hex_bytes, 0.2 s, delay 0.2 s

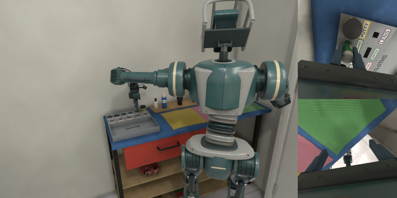R 672 582 1348, 0 100 0, 96 0 -27, 110. L -131 609 1366, 1 100 0, 31 -1 -95, 24. Base. Camera 685, -2 37 93, 100 6 0

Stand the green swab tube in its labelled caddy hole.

8008008008008008000008008008008008008009D6800800800
